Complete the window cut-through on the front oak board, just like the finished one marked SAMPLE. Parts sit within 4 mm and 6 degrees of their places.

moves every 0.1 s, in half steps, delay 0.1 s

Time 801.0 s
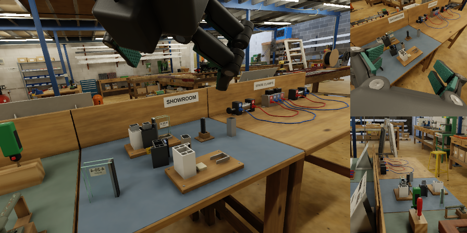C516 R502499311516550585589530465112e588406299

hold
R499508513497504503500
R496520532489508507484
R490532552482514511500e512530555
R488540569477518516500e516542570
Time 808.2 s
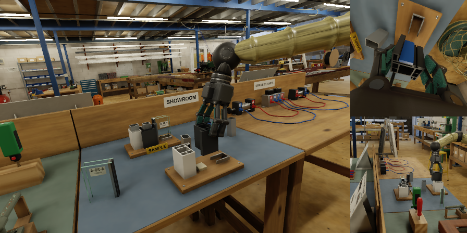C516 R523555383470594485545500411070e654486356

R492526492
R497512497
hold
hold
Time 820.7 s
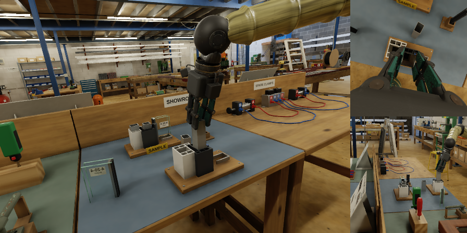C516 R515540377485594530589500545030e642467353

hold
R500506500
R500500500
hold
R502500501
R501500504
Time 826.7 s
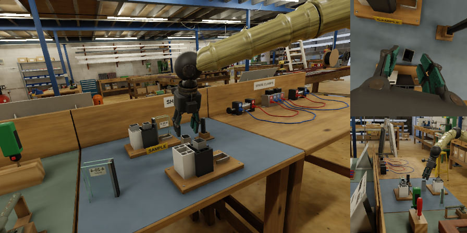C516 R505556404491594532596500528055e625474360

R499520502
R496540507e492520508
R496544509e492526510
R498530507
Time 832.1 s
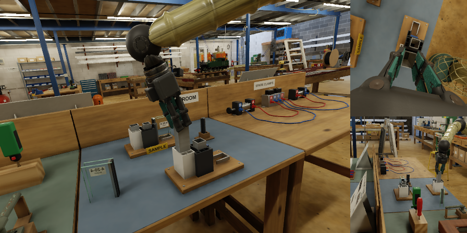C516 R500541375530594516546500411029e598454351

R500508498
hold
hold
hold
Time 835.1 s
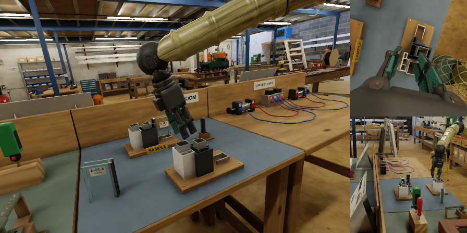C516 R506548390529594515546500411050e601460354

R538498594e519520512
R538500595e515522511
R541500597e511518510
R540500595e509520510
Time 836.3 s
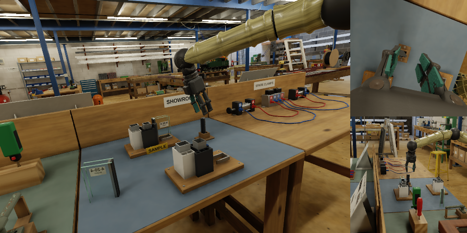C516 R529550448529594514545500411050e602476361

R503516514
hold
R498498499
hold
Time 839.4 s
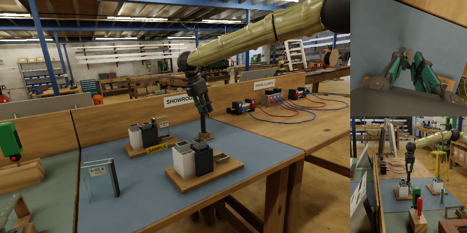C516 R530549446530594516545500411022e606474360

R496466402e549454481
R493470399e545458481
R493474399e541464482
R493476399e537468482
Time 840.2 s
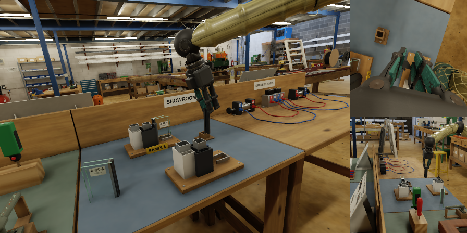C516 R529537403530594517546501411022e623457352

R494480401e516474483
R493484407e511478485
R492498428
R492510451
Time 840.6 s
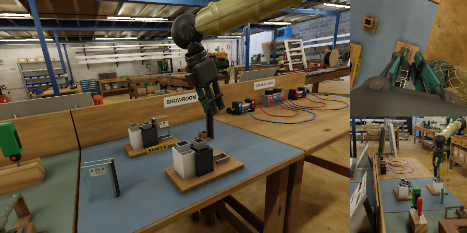C516 R528533383530594516546501411022e625452349

R494514477
R498508492
R500504498
hold
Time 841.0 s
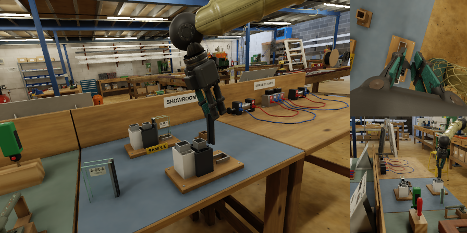C516 R527535378530594516545500411022e625452349

hold
hold
R498502500
R496508499
R496510499
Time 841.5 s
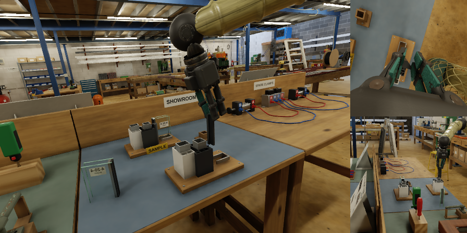C516 R527536379530594515545500411022e624453349

R498508499
R498504499
R498502499
R495502497
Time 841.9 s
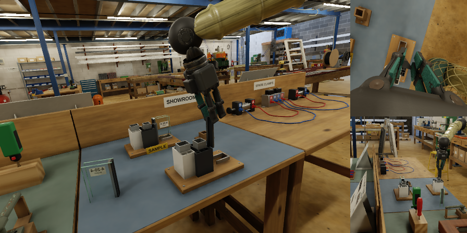C516 R526537378530594515545500411022e623453350

hold
R498502499
R500506500500500502500
hold
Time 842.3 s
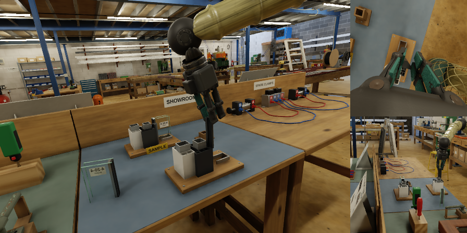C516 R526538378531594516545500411022e623453350

hold
hold
R500512500
R500526500e501516510
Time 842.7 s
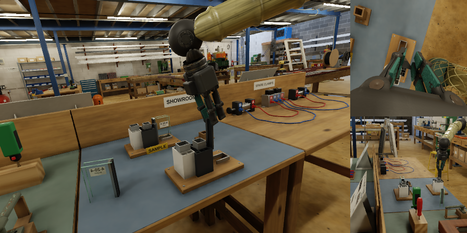C516 R526539378530594516546500411022e623453350

R500540500
R500548500
R500552498
R500548498e493522512
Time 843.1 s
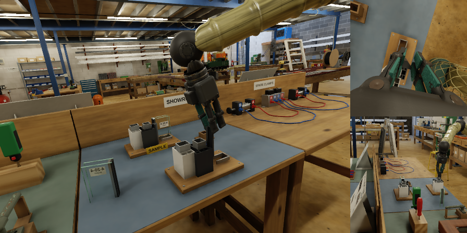C516 R526548378530594516545500411022e622457352

R500542500e495522512
R500532500e496516509
R500520498
R500512498
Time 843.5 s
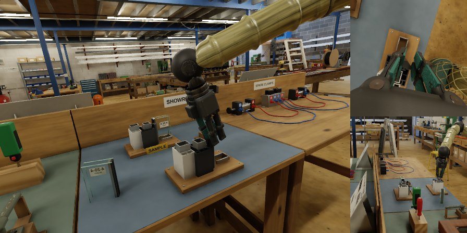C516 R526556378530594516545500411022e621461354

hold
hold
R500500500500500500510
hold
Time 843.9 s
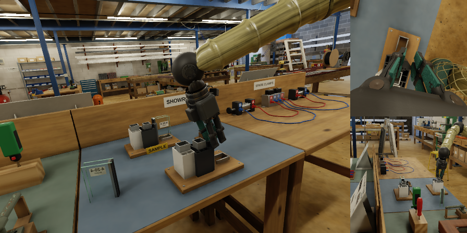C516 R526557378530594516545501411022e621461354

hold
hold
hold
hold
hold
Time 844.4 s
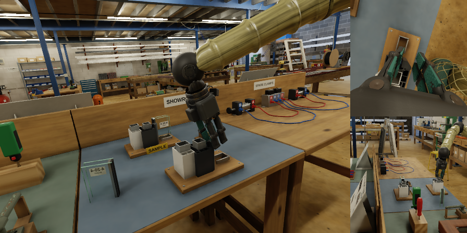C516 R526557378530594516546500411032e621461354

R495474497
R484452496499502502500
R451454487495506512500e484492496
R417472480492508517521e464504505
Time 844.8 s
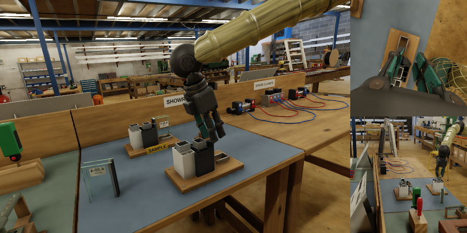C516 R521550377527595514544501410033e620458353

R398486478491510521500e451510508
R393492475491510523500e449512509
R394494473491510523500e451516508
R394496473492512525500e451516508
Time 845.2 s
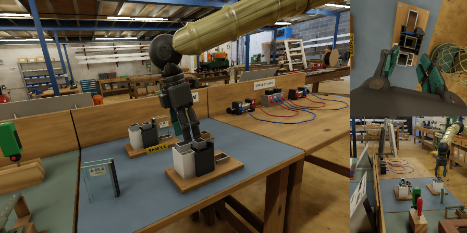C516 R496547371510599504536500407053e608461355

R393498475492512525500e452518508
R393496475492510525500e452518506
R394494473492510527500e453518503
R395496475492512527500e453520503
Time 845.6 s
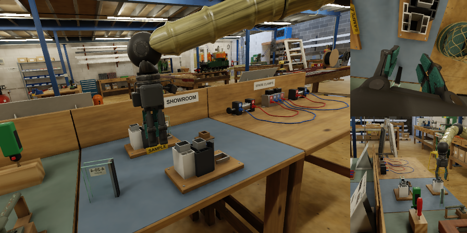C516 R473546365493600498528500404053e597464356

R393496477494512526500e453520503
R393498475494510526500e451520502
R397502474496510526500e453522502
R403506477496510524500
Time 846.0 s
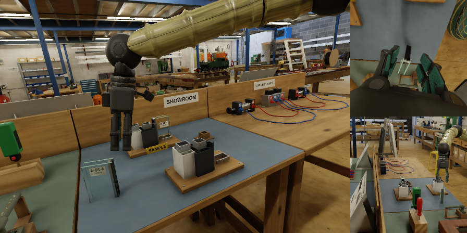C516 R454546361477597495521500402054e585469356

R430516485497508519500
R457522492499506513500
R482516494500502506500
R495506497
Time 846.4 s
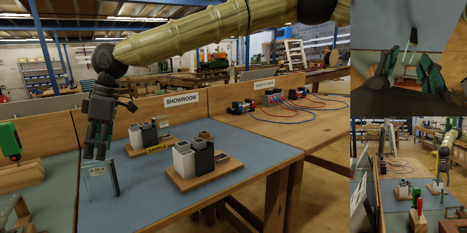C516 R443549358468595494517500401054e579472356

hold
hold
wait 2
R500500500
hold
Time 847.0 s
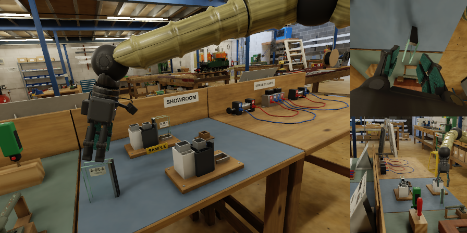C516 R443550358468594494517500401054e580472356

hold
R496520499
R491538496e489522505
R489546497500498500500
R491542498
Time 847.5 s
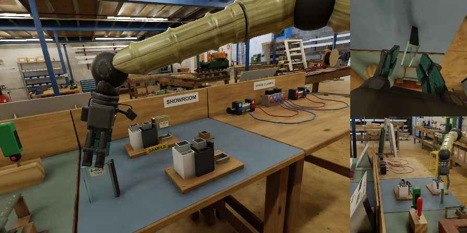C516 R441556358468594494518500402053e578475357

R493534498
R493526498
R496514499
R500504498
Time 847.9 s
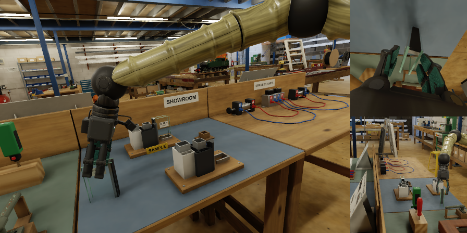C516 R440562358468594494518500402054e576478357

hold
R500498498500500500460
R498500500500500500460
R500500500500500500460
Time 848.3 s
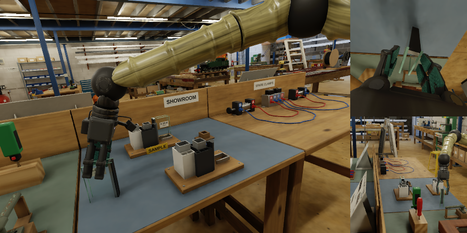C516 R440562358468594494518500402040e576478357

R500500500500500500460
hold
hold
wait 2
R502470500e508492500
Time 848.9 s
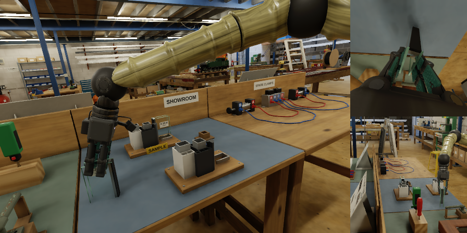C516 R440562358467594494518500402027e576478357

R504440501500504500500e515474494
R518416506500514500500e528452489
R532410511502524500500e537440484
R543420514500532500500
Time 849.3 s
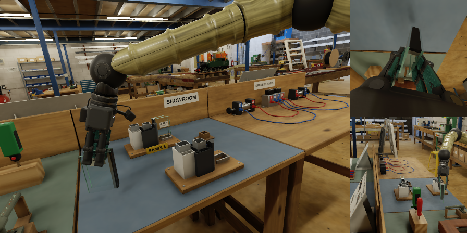C516 R443549359467594496511500401027e581469355

R548440517500536500500
R548456519500536500500
R548464519500538498500e539456484
R548472517500538498500
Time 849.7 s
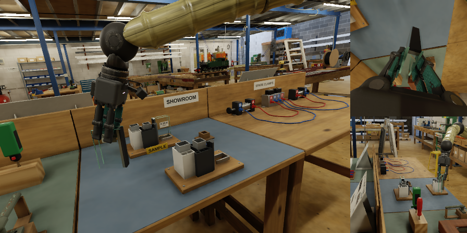C516 R453537363467594505484500401027e591457351

R548476517500536500500
R548478519500536500500
R550482516500538498500e531466482
R550486516500538498500
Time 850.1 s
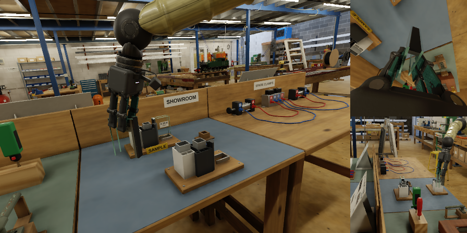C516 R463532367470594514457500410027e598449347

R548488517500538500500
R548488519500538500500
R550490516500536498500e522472482
R550492516500536498500e521476484
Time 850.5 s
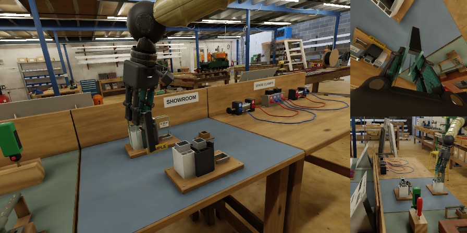C516 R474530371475594522434499425027e604442343

R550492516501538498500e520474481
R550492516502538500500
R547490515500536500500
R548490517500536498500
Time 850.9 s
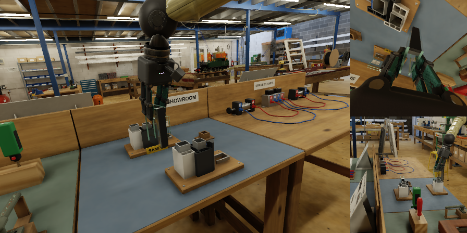C516 R486528375483594529414500449027e609437339

R550492518500538498500
R550492516500538500500e515482484
R549492514500538500500e516486488
R550492516500538500500
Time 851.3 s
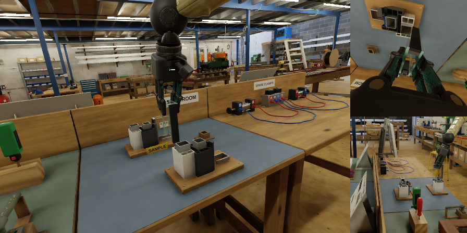C516 R495527379490594532404500472027e612433335

R548492517500538498500
R547492515500536498500
R548492517500536500500e511488487
R548492517500538500500e512490491
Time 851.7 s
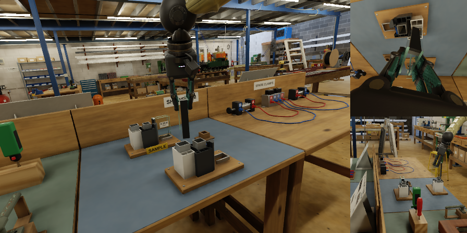C516 R506526382500594533400500500027e615429332

R550494516500538500500e510490489
R547496513500536498500e507488488
R545498514500536498500e503490489
R545498515500538500500e503490489
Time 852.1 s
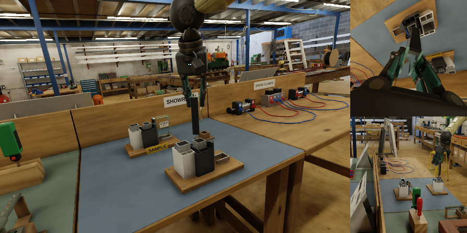C516 R518525387510594531405500531027e617427330

R545502514500538500500e504492491
R544504512502538500500e500494494
R542506512502538500500
R540510511500536498500
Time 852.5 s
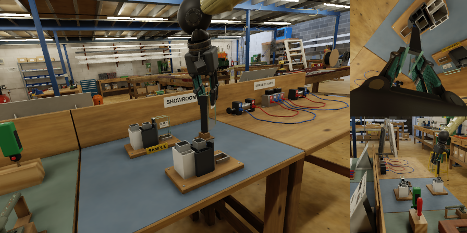C516 R528527390518594528418499557027e618425328

R536514512500536498500
R533520510500536500500e495502503
R529524507500534500500e496506507
R524532504500532500500e490508509
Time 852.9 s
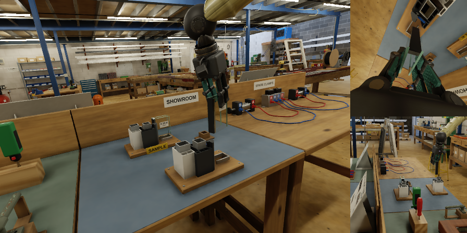C516 R534530392525594522433500575027e617426328

R516542500500530500500e480510511
R503560495500526500500e469516518
R492574492500522500500e460520522
R487566489500514500500e462520520
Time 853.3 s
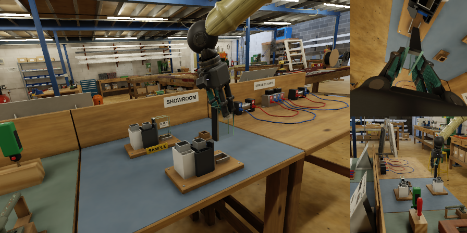C516 R537542392529594516451500587027e610429332

R485548489e470516514
R490526492e484510508
R495510497e495506505
R498502499500500500500e500502502
